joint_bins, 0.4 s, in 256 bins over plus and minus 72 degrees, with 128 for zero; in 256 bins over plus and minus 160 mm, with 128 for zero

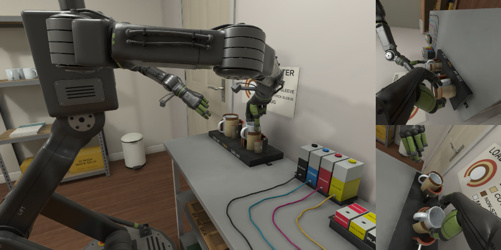R joints 84 27 -101 68 114 -42 -43, 585 -70 120, 4 0 -100, 33 94 2, 50, tips 15 12 124, 23 78 126, 6 77 126, -10 43 56, -22 42 51. L joints 75 61 -103 119 29 -20 -11, 477 149 122, 71 0 -70, 0 100 0, 30, tips 15 -24 124, 23 -69 126, 6 -69 125, -10 -40 66, -22 -39 60. Torso joints 385. Base. Camera 100 -707 394, 30 90 -32, 94 -33 -5

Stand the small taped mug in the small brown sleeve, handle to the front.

127 128 128 127 128 128 127 94 128 128 128 128 128 128 128 128 128 128 128 128 128 128 128 119 99 139 123 113 103 145 80 128 128 128 128 128 128 128 128 128 128 128 128 128 128 128 129 128 128 128
